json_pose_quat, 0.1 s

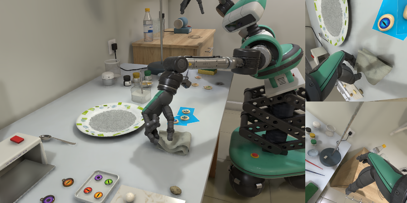R 521 28 323, 0 0 -100, 100 0 0, 96, tips 15 -12 123, 21 106 124, 4 106 125, -13 107 122, -28 104 102. L 401 877 31, -44 59 -68, -86 -7 50, 21, tips 15 -29 124, 23 -65 126, 6 -65 125, -10 -41 63, -22 -40 57. Camera 210 1420 414, 35 -84 -42, -93 -37 -3
{"right": {"position": [0.521, 0.028, 0.323], "rotation": [0.000, 0.707, 0.707, 0.000], "gripper": 0.096, "thumb": [0.015, -0.012, 0.123], "index": [0.021, 0.106, 0.124], "middle": [0.004, 0.106, 0.125], "ring": [-0.013, 0.107, 0.122], "little": [-0.028, 0.104, 0.102]}, "left": {"position": [0.401, 0.877, 0.031], "rotation": [0.034, -0.613, 0.680, 0.400], "gripper": 0.021, "thumb": [0.015, -0.029, 0.124], "index": [0.023, -0.065, 0.126], "middle": [0.006, -0.065, 0.125], "ring": [-0.010, -0.041, 0.063], "little": [-0.022, -0.040, 0.057]}}

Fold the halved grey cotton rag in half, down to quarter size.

{"left": {"position": [0.409, 0.879, 0.031], "rotation": [0.039, -0.619, 0.676, 0.397], "gripper": 0.020, "index": [0.023, -0.065, 0.125], "middle": [0.006, -0.065, 0.126], "ring": [-0.010, -0.041, 0.065]}}
